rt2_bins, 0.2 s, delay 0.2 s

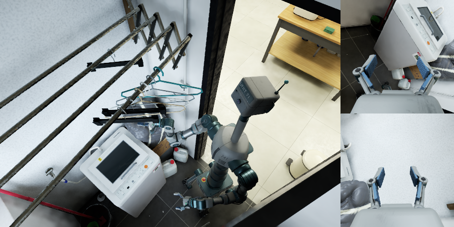R 492 -430 1387, 81 -59 0, -14 -20 97, 64. L 481 86 929, 68 -54 -50, -29 -82 50, 96. Base. Camera 568 396 2749, -19 -48 -86, -90 44 -5

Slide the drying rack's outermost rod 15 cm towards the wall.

0 112 130 163 116 117 128 84 128 128 128 128 128 128 0 128 128 128
